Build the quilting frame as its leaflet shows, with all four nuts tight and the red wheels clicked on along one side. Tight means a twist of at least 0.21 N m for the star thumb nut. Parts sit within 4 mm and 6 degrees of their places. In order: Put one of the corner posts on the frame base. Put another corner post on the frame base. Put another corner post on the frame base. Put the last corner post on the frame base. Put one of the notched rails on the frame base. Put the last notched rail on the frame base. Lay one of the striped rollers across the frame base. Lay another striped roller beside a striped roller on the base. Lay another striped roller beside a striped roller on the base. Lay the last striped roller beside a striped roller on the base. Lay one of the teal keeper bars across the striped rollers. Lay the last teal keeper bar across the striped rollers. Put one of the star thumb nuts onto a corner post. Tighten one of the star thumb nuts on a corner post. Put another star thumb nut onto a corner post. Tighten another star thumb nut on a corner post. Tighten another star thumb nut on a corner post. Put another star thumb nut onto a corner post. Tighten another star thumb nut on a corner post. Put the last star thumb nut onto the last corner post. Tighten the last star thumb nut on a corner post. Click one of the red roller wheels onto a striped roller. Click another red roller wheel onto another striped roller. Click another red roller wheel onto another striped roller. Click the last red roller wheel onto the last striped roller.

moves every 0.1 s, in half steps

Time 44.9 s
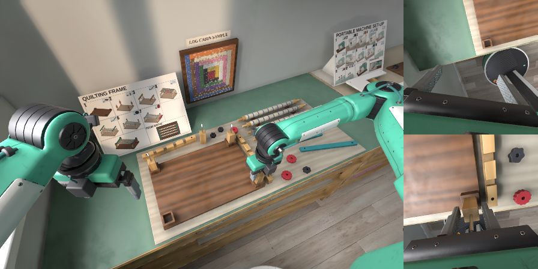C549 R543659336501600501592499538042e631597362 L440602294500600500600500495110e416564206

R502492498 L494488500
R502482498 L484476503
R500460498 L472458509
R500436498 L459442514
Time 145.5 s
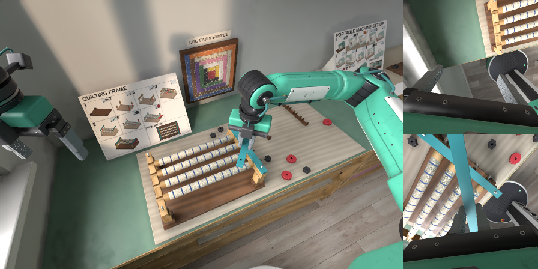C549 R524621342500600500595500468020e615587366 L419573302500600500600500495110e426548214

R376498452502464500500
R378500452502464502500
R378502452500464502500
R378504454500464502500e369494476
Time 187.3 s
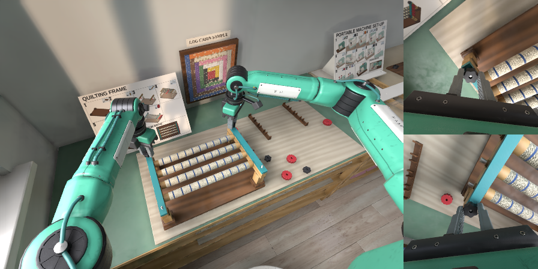C549 R523641387499600501442500418027e613596366 L438642352500600500590500457027e445581259

R500498498500610500500 L502498496500610498500e510510508
R500498498500610500500 L502498496500610500500
R500498496500608500500 L500498494502610500500
R500498496500608500500e494498500 L500498494500608498500e506512506
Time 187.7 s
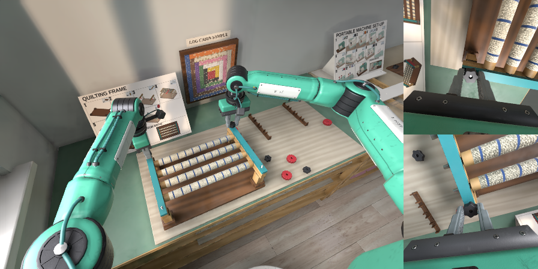C549 R523641387499600501401499484027e613597366 L438642352500600500532500405027e444582259

R500498496500610500500 L500498496500608498500
R500498498500610500500 L500498496500610500500e510506508
R500498498500610500500 L500498496502610500500
R500498496500610500500 L500498496502608500500
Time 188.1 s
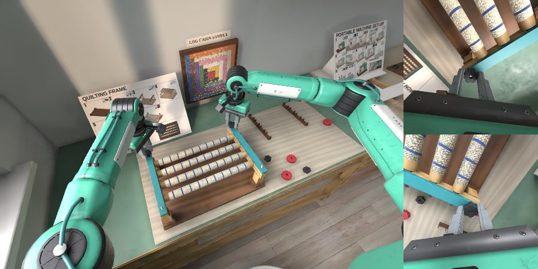C549 R523641387499600501420499560027e613597366 L438642352500600500454500411027e444583259

R500498496500606500500 L500498496500606498500e508510504
R500498498500590500500 L502498496500590498500
R500498498500568500500 L502498496500568500500
R500498496500538500500 L502498496502538500500
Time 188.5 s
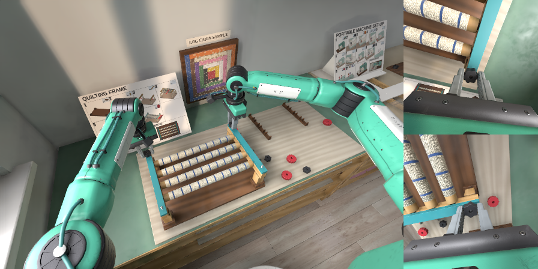C549 R523641387500600501473499596027e613597366 L438642352500600499410500457027e444584259

hold
hold
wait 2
L500498496500500498500
R500500496
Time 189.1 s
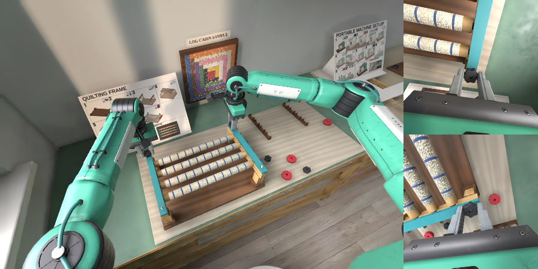C549 R523641387500600501478499598027e613597366 L438642352500600500407500462027e444584259

hold
hold
R500500496500500500511 L502498496500500500511
hold
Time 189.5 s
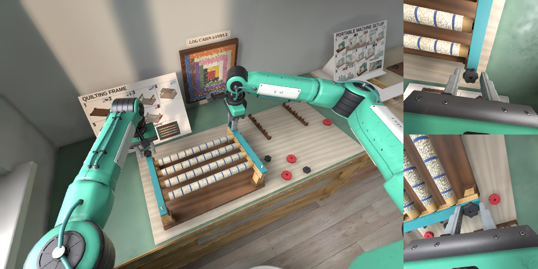C549 R523641387500600501478499598038e613597366 L438642352500600499407500462038e444584259

hold
hold
R500496498500486500500 L498498496500486498500
R500496498500464500500 L498498496500464500500
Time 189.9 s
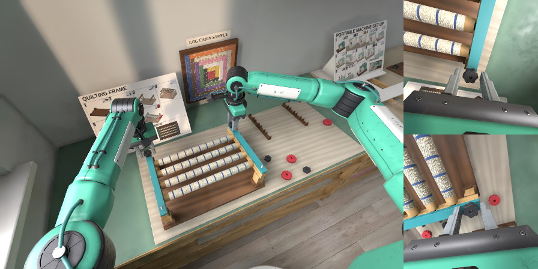C549 R523641387500600501471499596038e613598366 L438642352501600499410500455038e444584259

R500498498500436500500 L500498498500436500500e510496504
R500498498500412500500 L502498496500410500500
R500498496500396500500 L500496496500396502500
R500496496502390500500e496494500 L500500496500392502500e508502504
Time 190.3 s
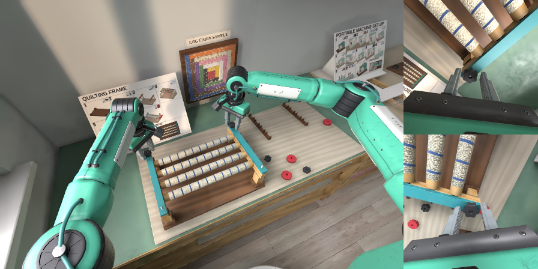C549 R523641387500600500419499558038e613597366 L438642352500600500456500410038e444583259

R500498496502390500500 L500500496500390500500
R500496498500392500500 L500498496500390500500e510498508
R500496498500392500500 L500498496500390500500
R500496498500390500500 L500496496500392502500
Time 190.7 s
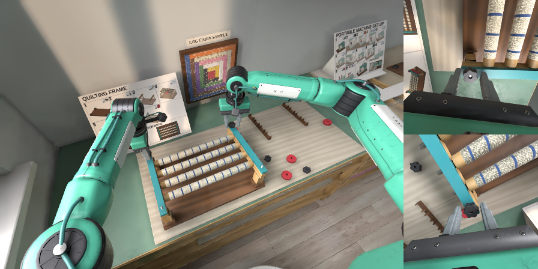C549 R523641387500600501402500483038e613596366 L438643352500600500534500406038e444582259

R500498498500390500500 L500498496500392500500e510500510
R498498498500390500500 L500498496500390500500
R500498496500390500500 L500496496500390500500
R500498496500390500500 L500498496500390500500e510498508
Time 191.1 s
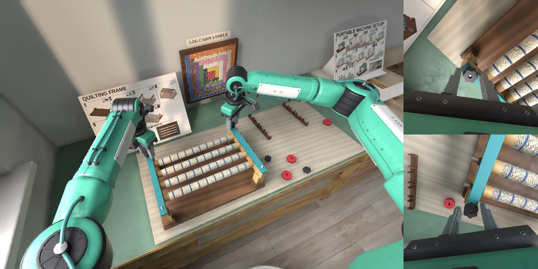C549 R523641387500600500444500417038e613597366 L438642352500600499591500459038e445582259

R500496498500392502500 L500498496500390500500
R500496498500392502500e498496500 L500498496500392500500
R500498496500390500500 L500498494498392500500
R500498496502390500500 L500498496498390500500
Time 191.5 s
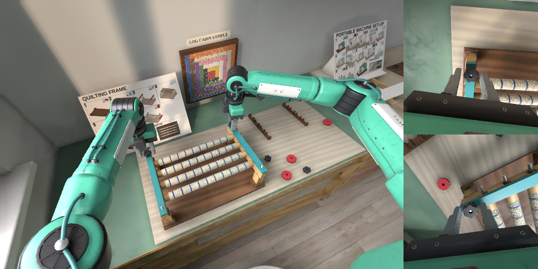C549 R523641387500600501521501402038e613596366 L438642352500600499593500536038e445580259

R500500498500390500500 L502500496500390500500e510506508
R500496498500392500500e492498502 L500498496500390502500
R500496496500392500500 L500496496500392502500
R500494496500390500500 L500496496500392500500e510498508
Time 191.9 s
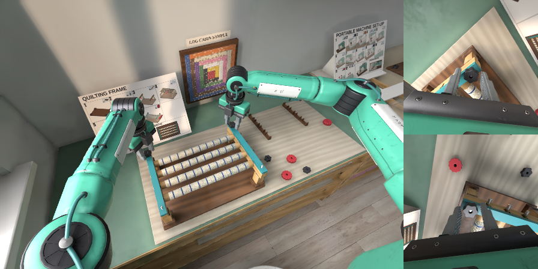C549 R523641387500600501584501446038e613595366 L438642352500600499539501592038e446579260

R500498496500390500500 L500498496500390500500
R500498498500390500500 L500498498500390500500
R500500498500390500500 L502498496500390500500e508498506
R500498498500392500500 L500498496500390502500
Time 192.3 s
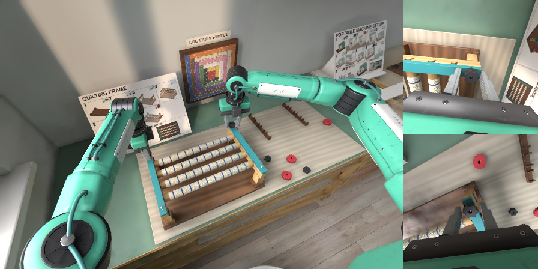C549 R523641387500600501597500523038e613595366 L438642352501600499460501592038e446578260

R500498496500402500500 L500496496500402502500
R500498496502420500500 L502498496500422500500e510498506
R500496498502448500500 L500498496500448500500
R500494498500476500500 L500498498500476500500
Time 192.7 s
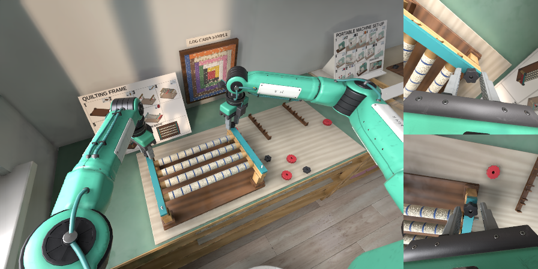C549 R523641387499600501574500567038e613596366 L438642352501600499421501562038e447576260

hold
hold
L500498496
R500496496500500500462 L500498496502500500462
hold
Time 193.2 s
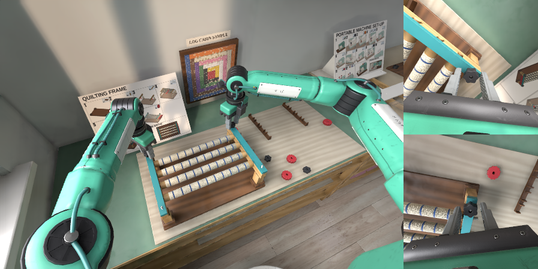C549 R523641387499600501573500568038e613595366 L438643352501600499421501561030e447576260

hold
R500498498
R500498498500514500500 L502498496500514500500
R500498498500538500500 L502498496500536500500
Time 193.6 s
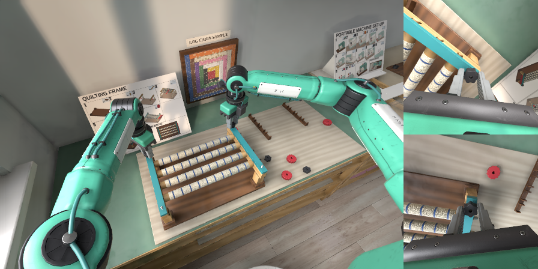C549 R523641387499600500576500565027e613595366 L438643352501600500423501564027e447576260

R500498496502564500500e492494502 L500498496500564500500
R500498496502588500500 L500498494500590500500
R500498498500604500500 L500498494500604500500e504512506
R500498498500610500500 L500498496500608498500
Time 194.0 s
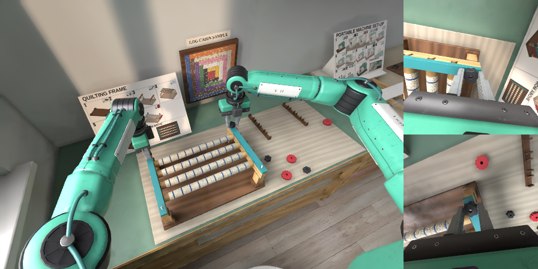C549 R523641387500600501599500512027e613595366 L438643352500600499472501596027e446577260

R500498498500610500500 L500498496500610498500
R502498498500610500500 L502498496500610500500e506514504
R502498498500610500500 L502498496500610500500
R502498496500610500500 L500498496500610498500e508510506
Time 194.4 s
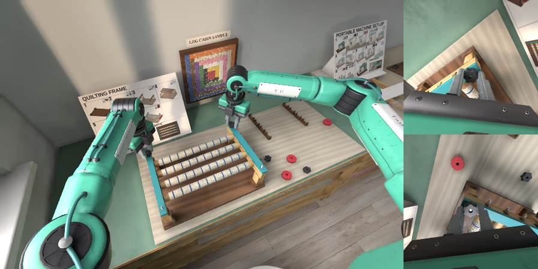C549 R523641387499600500577501437027e614595366 L438643352500600499549501587027e446579260

R500498496500608498500 L500498496500610498500
R500498496500608498500 L500498496500608498500
R500498496500610498500 L502498496500608498500e508508506
R502498496500610500500 L502498496500610498500
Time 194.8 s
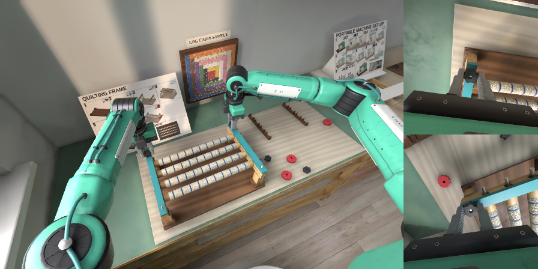C549 R523641387499600501509501400027e613596366 L438643352500600499597500526027e446580260

R502498496500610500500 L502498496502610500500
R500498496500610500500e492496502 L502498496502610498500
R500498496500610500500 L500498496500610498500e506510504
R500498498500610500500 L500498496500610498500
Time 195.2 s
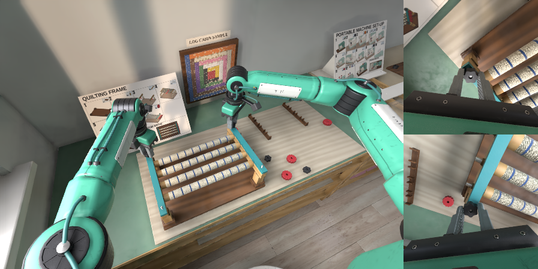C549 R523641387499600501434501424027e614595366 L438643352499600499585500448027e445582259

R500500498498608500500 L502498496500610498500
R500500496500608500500 L502498494500610498500e504510504
R500498496500610500500 L500498496500610498500
R500498496500610500500 L500498496500608498500
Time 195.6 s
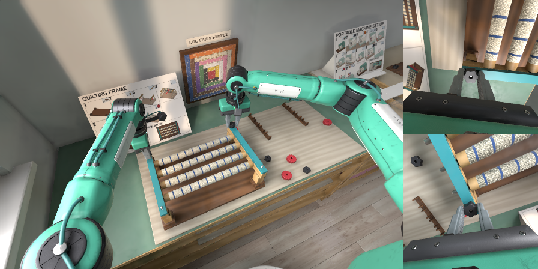C549 R523641387499600501400499494027e613596366 L438643352499600500522500402027e444582259

R500500496500610500500 L502498496500608498500e508506506
R500500496500610500500 L502498494500610500500
R500500498500610500500 L502498496500610500500
R500500498500610500500 L500498496500610498500
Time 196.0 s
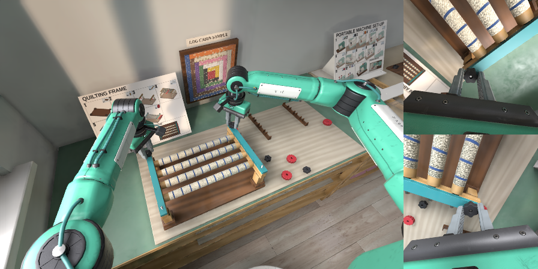C549 R523641387499600501426499568027e613596366 L438643352500600500446500416026e444583259

R500500498500598500500 L500498496500600498500e508506506
R500500496500578500500 L500498496500580500500
R500498496500552500500 L500498496500552500500
R500498498500524500500 L500498496500524500500
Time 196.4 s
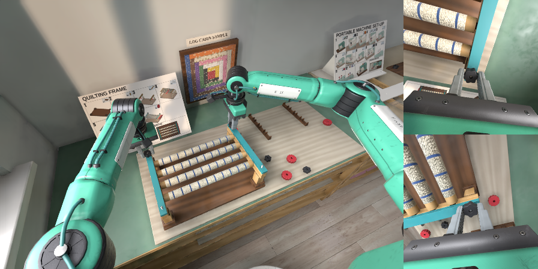C549 R523641387499600501475499597027e613597366 L438643352500600499408500460026e444584259

hold
hold
hold
R500498496500500500511 L500498496500500500511
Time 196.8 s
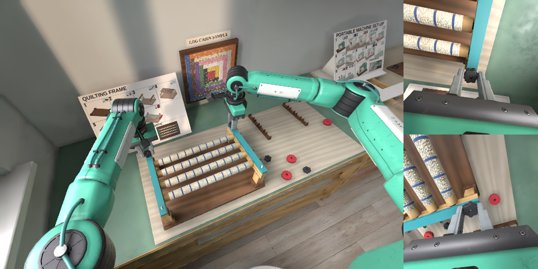C549 R523641387499600501478499598028e613597366 L438643352500600499407500463027e444584259

hold
hold
R500498498
R500498498502488500500 L500496496500486500500
R500498498502464500500 L500496496500462500500
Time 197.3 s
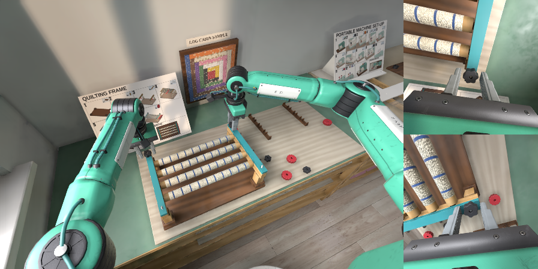C549 R523641387499600501475499597038e613597366 L438643352500600499409500459037e444584259

R500498496500436500500 L500498496502436500500
R500498496500410500500 L500500496502412500500e504498504
R500496496500396500500 L500498496500396500500
R500496498502392500500 L502496496500390500500
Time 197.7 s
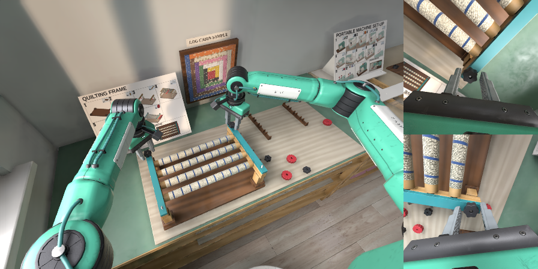C549 R523641387499600501425499566038e613597366 L438643352500600500447500415037e444583259

R500498498502390500500e492492502 L502498496500390500500
R500498498502390500500 L500498496500390500500e510498510
R498496498500392500500 L500498496500390500500
R500498496500392500500 L500498496500390500500
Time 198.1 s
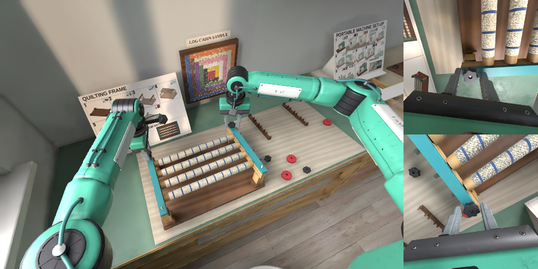C549 R523641387499600501400499493038e613596366 L438643352500600500525500403037e444582259

R500498496500390500500 L500498496500390500500e510500510
R500498498502390500500 L500498496500390500500
R500496498502392500500 L500496498500390500500
R500496496500392500500 L498498496498390500500e514498509
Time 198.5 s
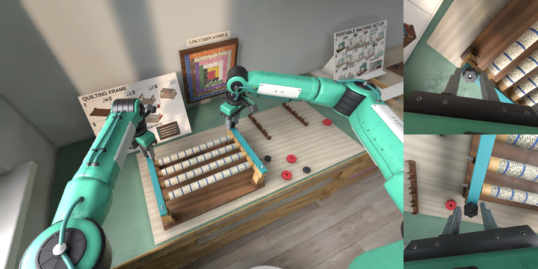C549 R523641387499600501436500424038e613596366 L438643352500600500587500450037e444582259

R500498496500390500500 L500498496498390500500
R500498498500390500500 L500496496500390502500
R500498498500390500500 L500500494500390500500e508500508
R500498496500392500500 L500500496500390500500
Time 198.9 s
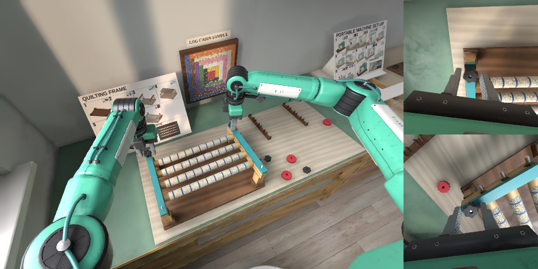C549 R523641387499600500510500401038e613596366 L438643352500600499596501528037e445580259

R500498496500392500500 L500498496500392500500
R500498496500390500500e498498500 L502498496500392500500
R500496498500390500500 L500498496500390500500
R500496498500390500500 L500496496500390502500e512496511
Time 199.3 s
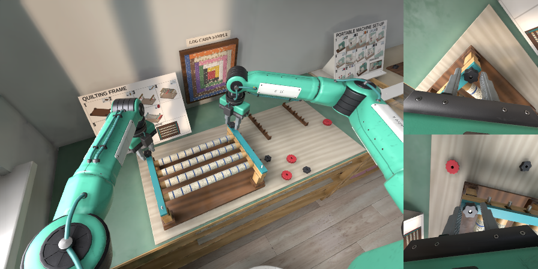C549 R523641387500600500578500438038e613596366 L438643352500600499547501588037e446580259

R500498496500392500500 L502496496500390502500
R500498496500392502500 L502496498500390500500
R500498498500390500500 L502500496502390500500e506500506
R500498498502390500500 L500500496500390500500
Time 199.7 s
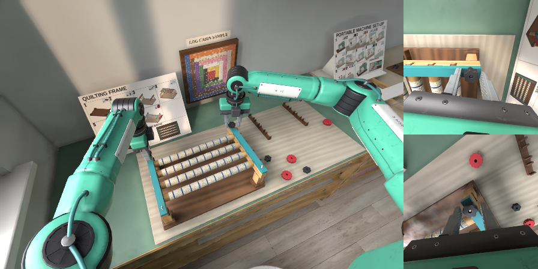C549 R523641387500600500599500513038e613596366 L438643352500600499469501595037e446578260

R498496496502402500500 L498496496500402500500e510496506
R500496496500420500500 L500498496500420500500
R500496498500448500500 L500496496500448502500
R500498498500476500500 L500496496500476500500
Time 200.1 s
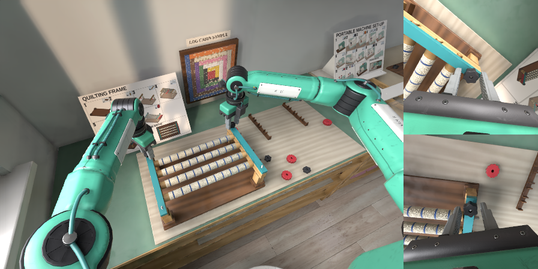C549 R523641387500600500576500565038e613596366 L438643352501600499422501562037e447576260

hold
L500496496
R500496496500502500462 L500498496502502500462
hold
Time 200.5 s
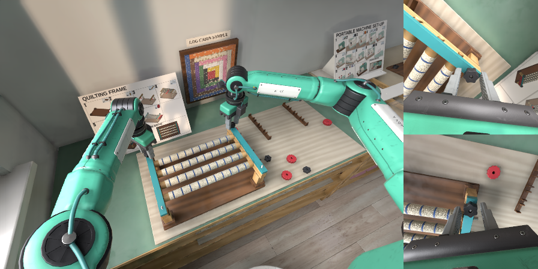C549 R523641387500600500574500567033e613596366 L438642352501600499420501560037e447576260

L500498496500500500500
hold
hold
hold
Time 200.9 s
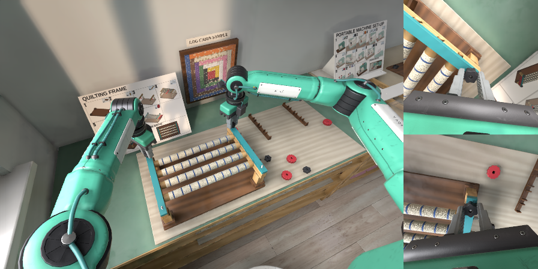C549 R523641387500600500574500567025e613596366 L438642352501600499420501560025e447576260

hold
hold
R500498496500504500500 L500498496500504500500
R500498496500522500500 L500498496500524500500
R500498498500548500500e492494502 L500498496500550500500
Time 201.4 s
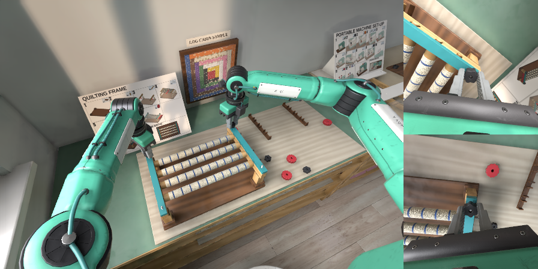C549 R523641387500600500581500558025e613596366 L438642352501600499428501569025e447577260

R500498498500576500500 L500498496502578500500e506506508
R500498496500594500500 L502498496502598500500
R500498496500602500500 L502498496500608500500
R500498498500606500500 L502498496500610500500
